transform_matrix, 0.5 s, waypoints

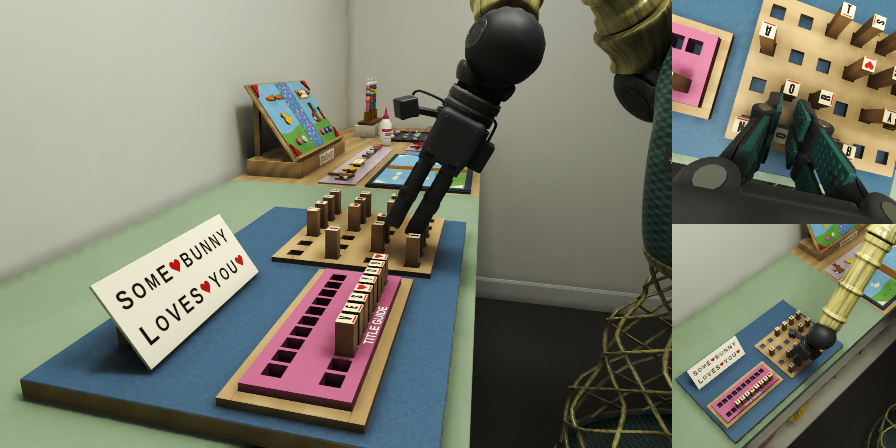R 665 83 846, 39 -18 -90, -42 -91 0, 15. Camera 866 703 1036, -16 -94 -30, -99 16 1
matrix: 0.819 -0.424 0.387 0.665 -0.384 -0.906 -0.179 0.083 0.426 -0.002 -0.905 0.846; gripper: 0.015

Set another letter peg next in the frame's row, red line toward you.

matrix: 0.852 -0.344 0.394 0.673 -0.310 -0.939 -0.148 0.097 0.421 0.004 -0.907 0.901; gripper: 0.008
